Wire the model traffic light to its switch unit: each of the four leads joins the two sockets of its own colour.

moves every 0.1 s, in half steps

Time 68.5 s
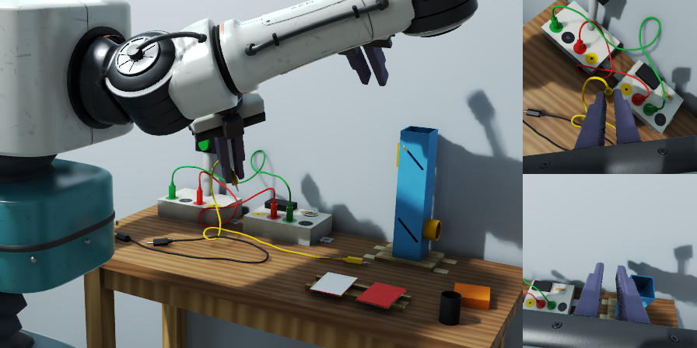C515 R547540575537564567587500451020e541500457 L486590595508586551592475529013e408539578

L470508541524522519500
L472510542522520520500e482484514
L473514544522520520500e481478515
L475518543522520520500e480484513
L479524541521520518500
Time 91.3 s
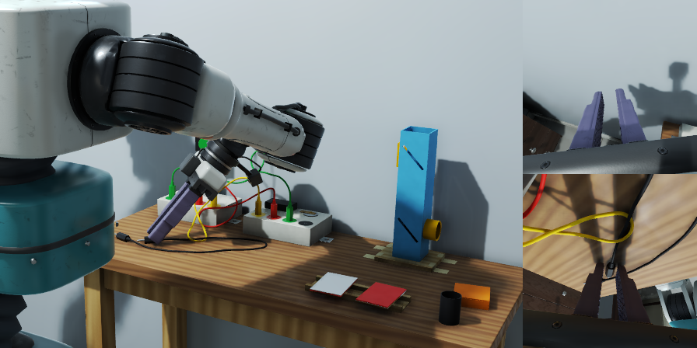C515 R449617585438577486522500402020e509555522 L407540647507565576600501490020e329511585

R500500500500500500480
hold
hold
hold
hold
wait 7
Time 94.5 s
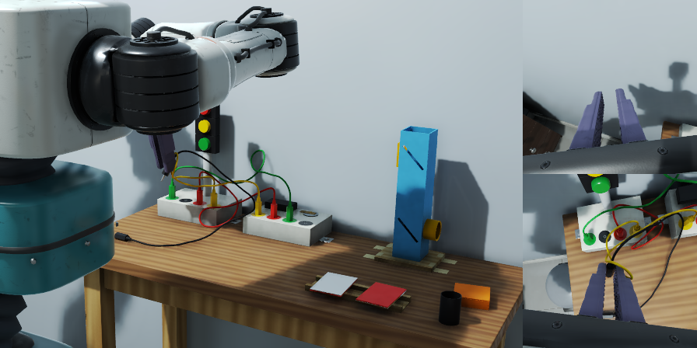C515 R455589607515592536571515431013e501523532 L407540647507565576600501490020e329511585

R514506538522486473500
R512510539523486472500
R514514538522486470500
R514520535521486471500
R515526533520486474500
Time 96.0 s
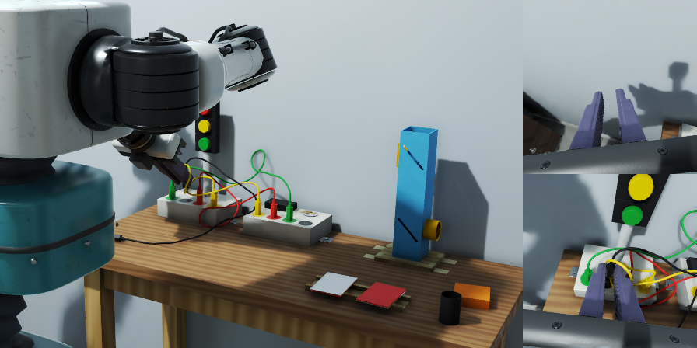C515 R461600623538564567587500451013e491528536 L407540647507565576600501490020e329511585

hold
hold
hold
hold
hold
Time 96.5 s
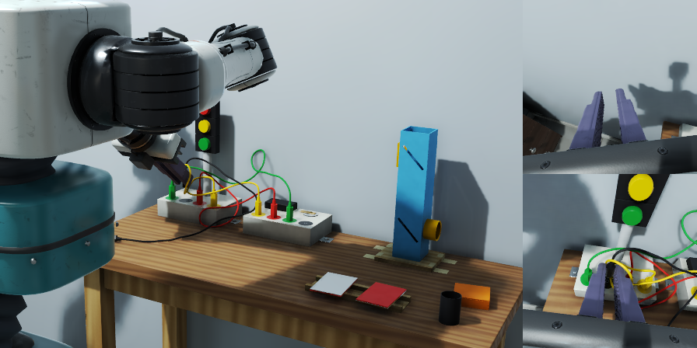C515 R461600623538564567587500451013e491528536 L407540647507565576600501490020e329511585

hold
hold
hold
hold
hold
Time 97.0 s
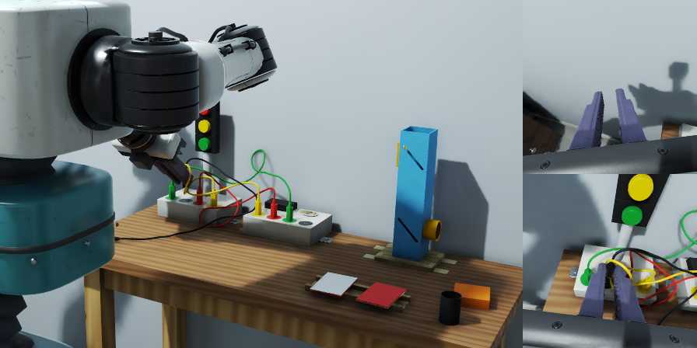C515 R461600623538564567587500451013e491528536 L407540647507565576600501490020e329511585

hold
hold
hold
hold
hold
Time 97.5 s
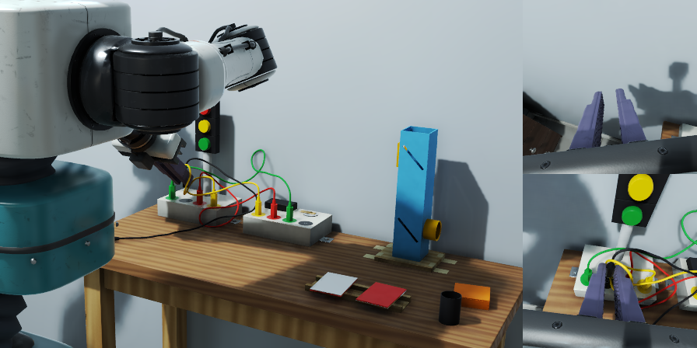C515 R461600623538564567587500451013e491528536 L407540647507565576600501490020e329511585

hold
hold
hold
hold
hold
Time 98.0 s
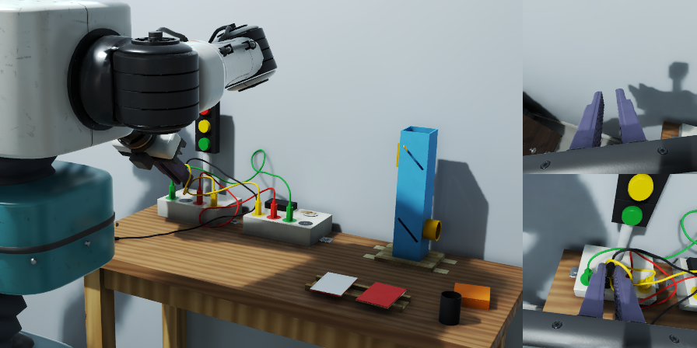C515 R461600623538564567587500451013e491528536 L407540647507565576600501490020e329511585

R498500496
R494498489498502501500
R490496481495504507500
R484496474490506512500
R483494468487508518500
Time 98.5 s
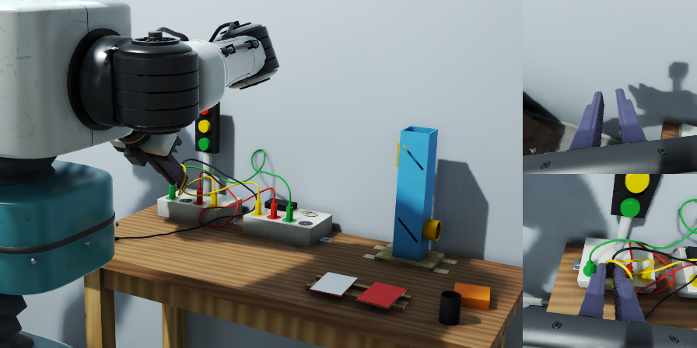C515 R458599618535569563585503448013e492527536 L407540647507565576600501490020e329511585

R479494461483512523500
R477496460480514526500
R475498461478514527500
R477500460478514527500
R477502460478514527500
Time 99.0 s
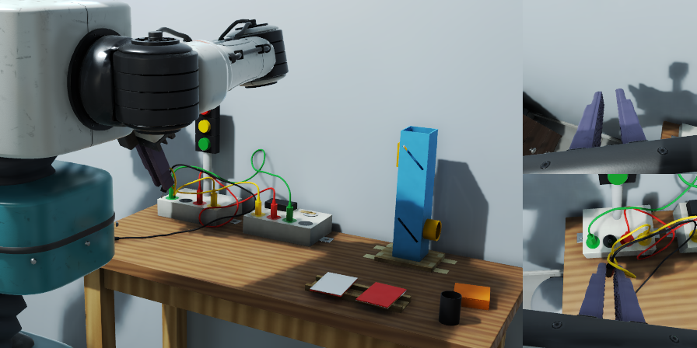C515 R452598608522587544576513436013e496527534 L407540647507565576600501490020e329511585

R475504461478514527500
R475504461479514529500
R473506462479514529500
R474508464478514527500
R473508467478516527500e511514494
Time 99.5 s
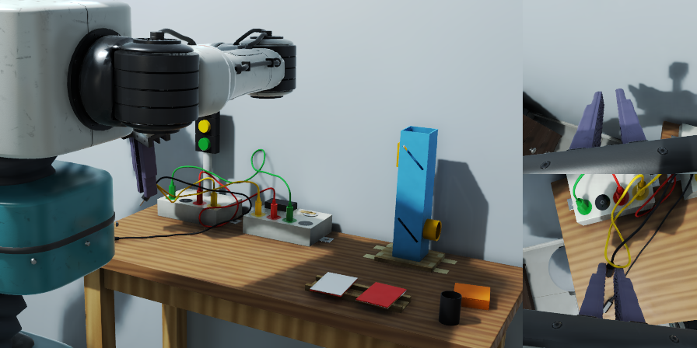C515 R445600597502597524562517424013e500531532 L407540647507565576600501490020e329511585

R470510466479516529500
R469510467479514529500
R468510470478514527500
R465508473480514526500
R464510474480512526500
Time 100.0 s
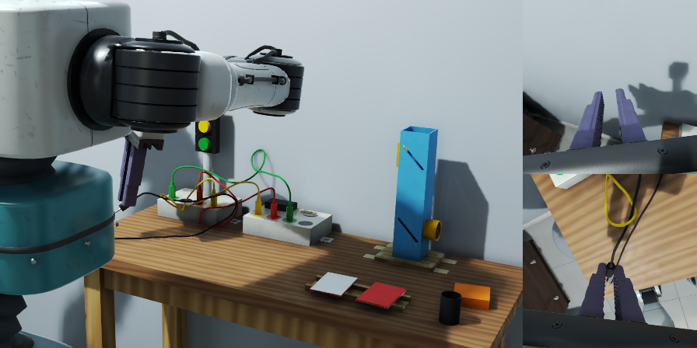C515 R436602589479597506546516413013e502537531 L407540647507565576600501490020e329511585

R463508477483510523500
R466506482487508518500
R473506487492506511500
R480504492497504506500
hold
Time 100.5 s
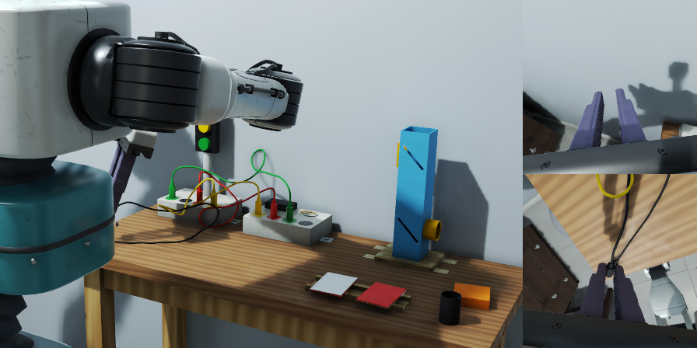C515 R429604585467594499539513409013e502542530 L407540647507565576600501490020e329511585

hold
R500500500
hold
hold
hold
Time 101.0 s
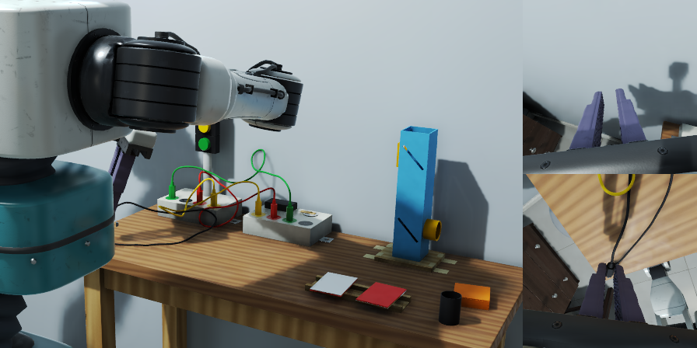C515 R428604585467594499539513409013e502542530 L407540647507565576600501490020e329511585

hold
hold
hold
hold
R499492503501500497500
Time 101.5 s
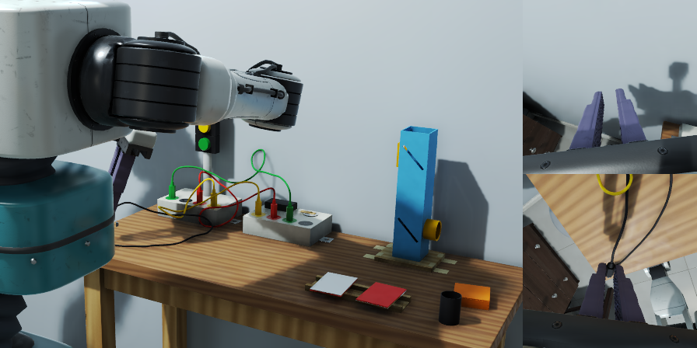C515 R428604585467594499539513409013e502542530 L407540647507565576600501490020e329511585

R498484505503498496500
R499476512507496492500
R503468519510492485500
R510462527514490479500
R515462533518488474500
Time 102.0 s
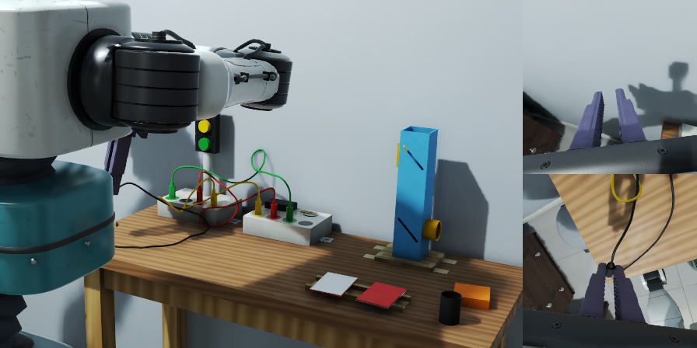C515 R430596590479598506547516413013e498535533 L407540647507565576600501490020e329511585

R521468539520486474500
R524472541522486473500
R530478543522486473500
R532482542521486471500
R534488543521486471500
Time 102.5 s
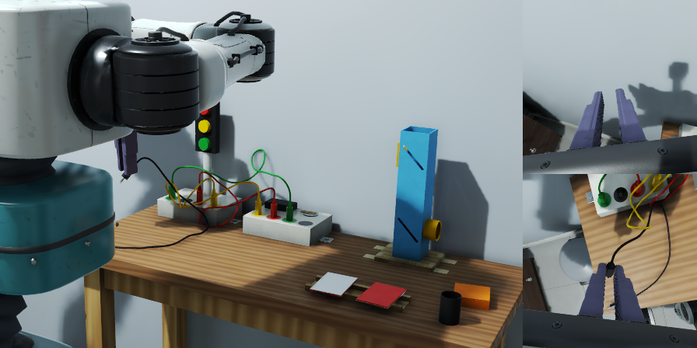C515 R437589601503597524563517424013e492525535 L407540647507565576600501490020e329511585

R536492542522486473500
R538498541522486473500
R537502539521486471500
R537506539521484471500
R539510538522486473500
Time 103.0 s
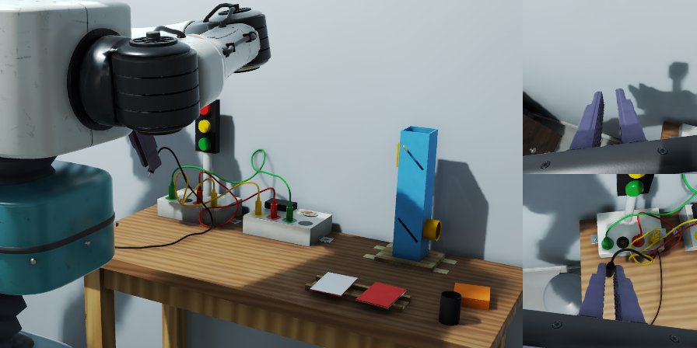C515 R447589613523586544577512437013e490522536 L407540647507565576600501490020e329511585

R540516537522486473500
R540522533522486473500
R538526529522486473500
R537530528518488474500
R532530522514490479500
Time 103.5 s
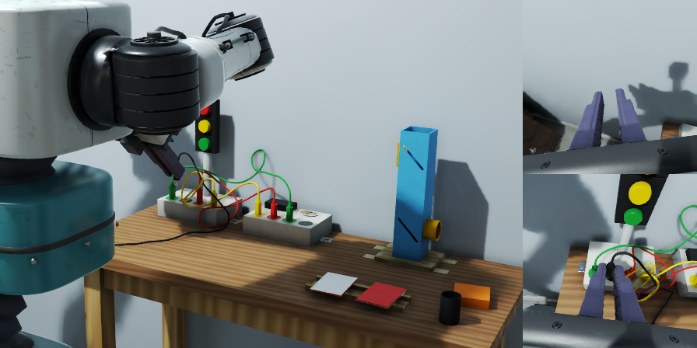C515 R458596621536569563585502448013e490524536 L407540647507565576600501490020e329511585

R525526516510492485500
R516520509507494492500
R512512505
R505506502502500499500
hold
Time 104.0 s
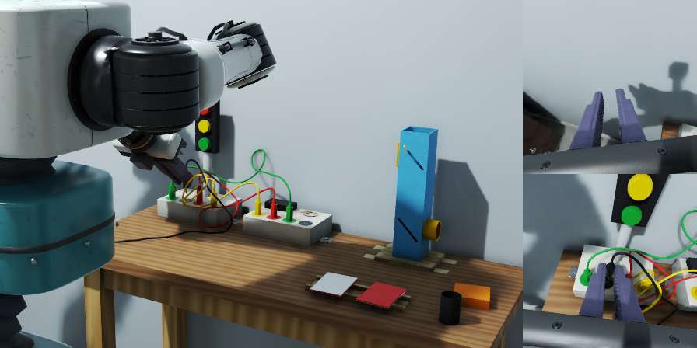C515 R461600623538564567587500451013e491527536 L407540647507565576600501490020e329511585

hold
R500500500
hold
hold
hold
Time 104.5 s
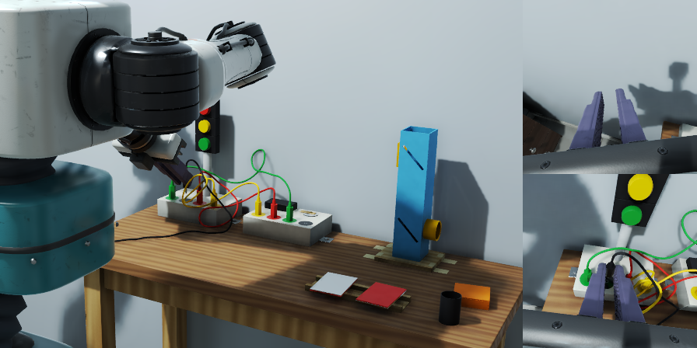C515 R461600623538564567587500451013e491527536 L407540647507565576600501490020e329511585

hold
R500504500
R498506501
R498510501
R500514500
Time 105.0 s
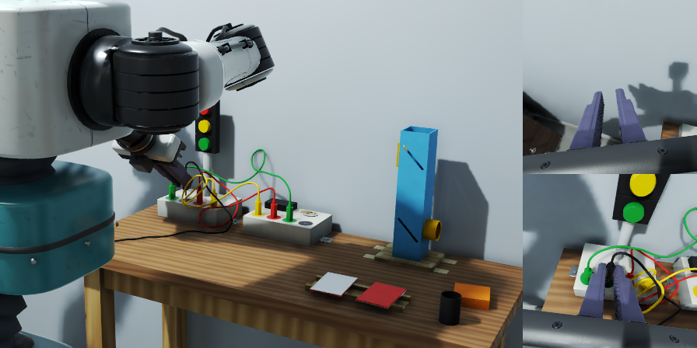C515 R461602623538564567587500451013e490528536 L407540647507565576600501490020e329511585

R499518498
R499518498
R500518500
R499520498
R501524497
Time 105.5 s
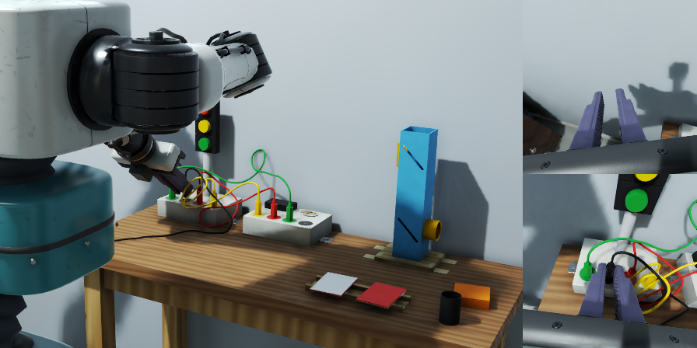C515 R461606623538563568587500451013e489531536 L407540647507564576600501490020e329511585

R500530496
R500530496
R500532496
R500530496
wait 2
R500518496
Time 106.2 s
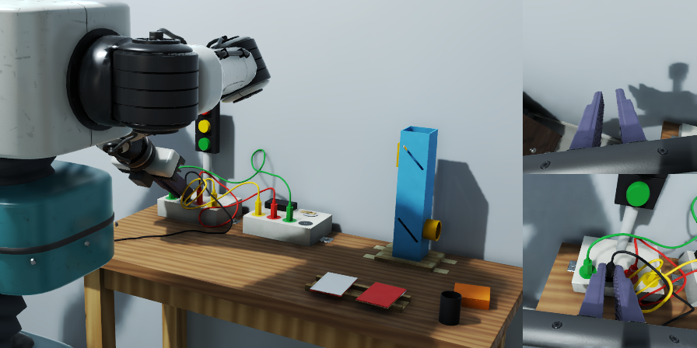C515 R461607623539561569587500451013e489533536 L407540647507564576600501490020e329511585

R501512497
R499504498
R499498498e500486500
hold
R499498498
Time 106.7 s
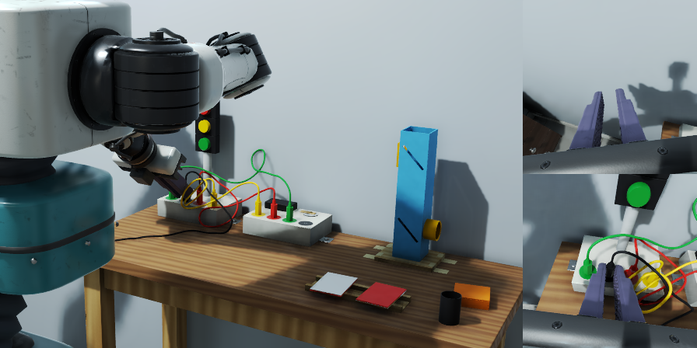C515 R461607623538563567587500451013e489531536 L407540647507565576600501490020e329511585

hold
hold
R499498498497500499510
R499498498497500499507
R499498498500500500500
hold
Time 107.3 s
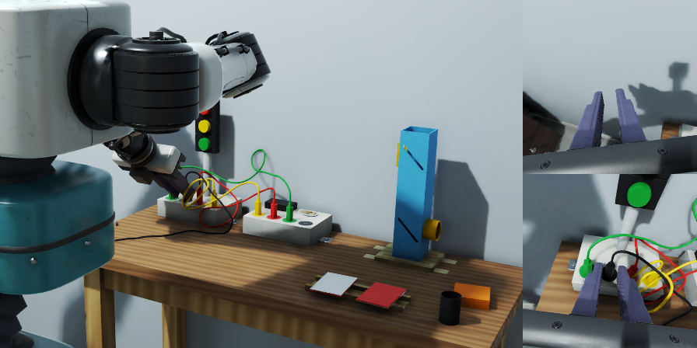C515 R461607623538564567587500451023e489531536 L407540647507565576600501490020e329511585

R499496498
R497494495
R492486486
R486474474498500501500
R479466466496504505500
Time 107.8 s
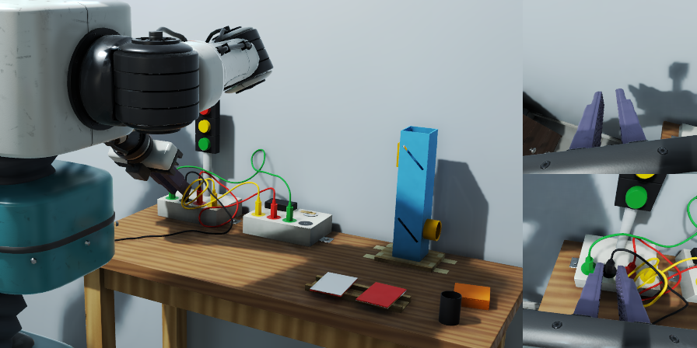C515 R459604620537564567587500451020e490528536 L407540647507565576600501490020e329511585

R476460463492506511500
R474464464488508516500
R476470468484512520500
R477480469481514524500
R477484474480514526500
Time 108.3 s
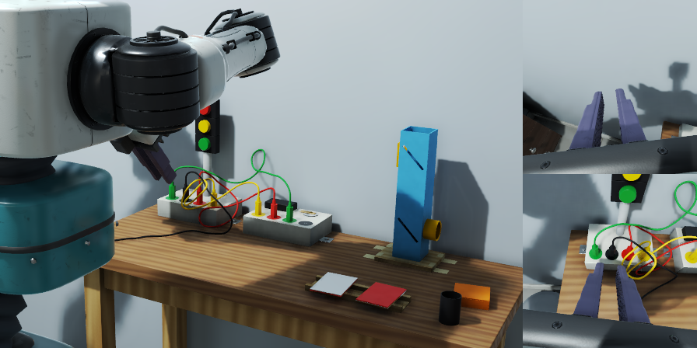C515 R452595610532577555582507443020e493523535 L407540647507565576600501490020e329511585

R475488475480514526500
R474492473480514526500
R474494473480514526500
R475496475480514526500
R474498473480514526500
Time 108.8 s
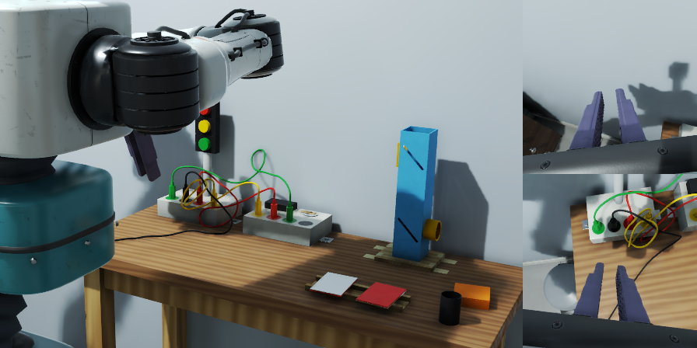C515 R445592603516592536571515431020e495524534 L407540647507565576600501490020e329511585

R472498474480516526500
R472500474480516526500
R472502474480514526500
R475504475480514526500
R475504475480514526500
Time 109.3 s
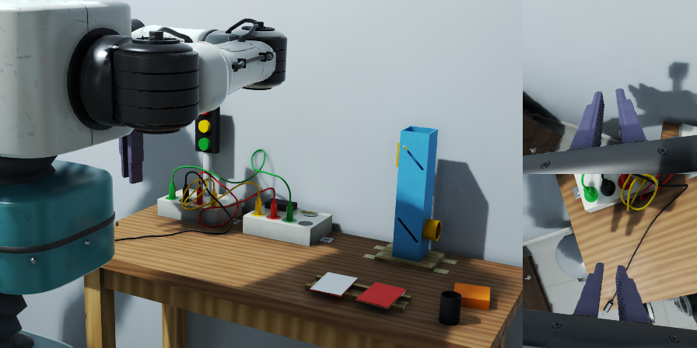C515 R438592596496598517556516419020e497528534 L407540647507565576600501490020e329511585

R473506476480514526500
R472508474480514526500
R472510474480514526500
R473512476480514526500
R474514477480514526500
